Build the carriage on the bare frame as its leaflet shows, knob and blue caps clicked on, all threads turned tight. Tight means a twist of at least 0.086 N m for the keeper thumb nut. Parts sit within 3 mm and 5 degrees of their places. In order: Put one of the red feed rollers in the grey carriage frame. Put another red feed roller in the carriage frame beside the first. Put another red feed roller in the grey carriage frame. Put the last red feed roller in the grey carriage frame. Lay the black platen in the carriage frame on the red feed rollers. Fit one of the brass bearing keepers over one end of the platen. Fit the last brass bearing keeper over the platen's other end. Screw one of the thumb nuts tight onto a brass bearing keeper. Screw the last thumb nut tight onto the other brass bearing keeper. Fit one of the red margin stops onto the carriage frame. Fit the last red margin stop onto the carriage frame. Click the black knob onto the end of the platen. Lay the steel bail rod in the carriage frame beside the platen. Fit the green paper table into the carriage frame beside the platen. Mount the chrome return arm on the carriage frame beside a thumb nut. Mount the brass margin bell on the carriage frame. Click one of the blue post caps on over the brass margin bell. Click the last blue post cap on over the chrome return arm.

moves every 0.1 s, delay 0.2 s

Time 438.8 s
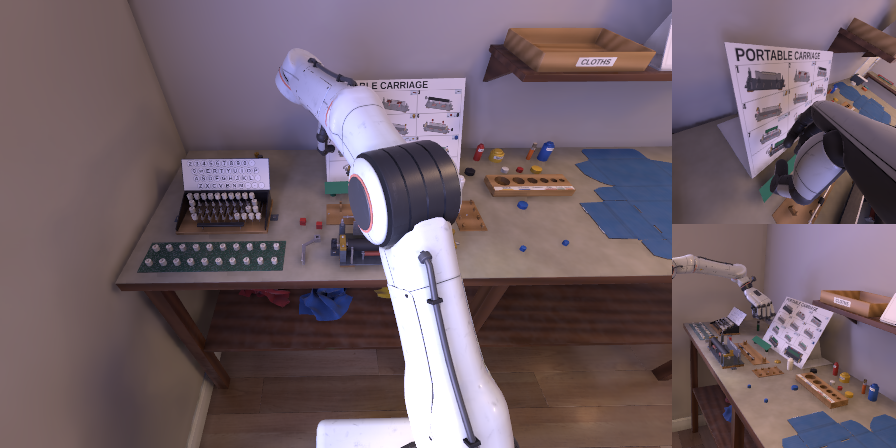C545 R503620447489598517586500552013t524542655i525591656m509562605r486557594l470555584e520554317

B509521500
B513533500
B517542500
B520549499
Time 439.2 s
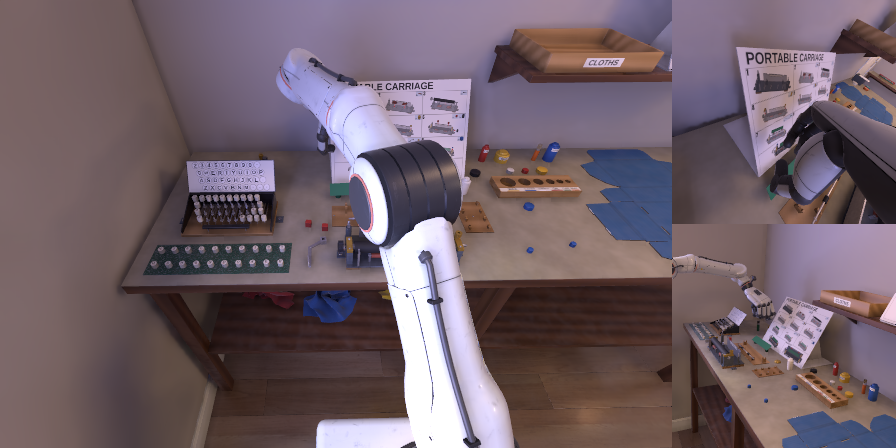C545 R503620447489598517585501552013t524543655i525591656m509562605r486557594l470555584e521554316

B522555499
B523558500
B523559500
B523558500
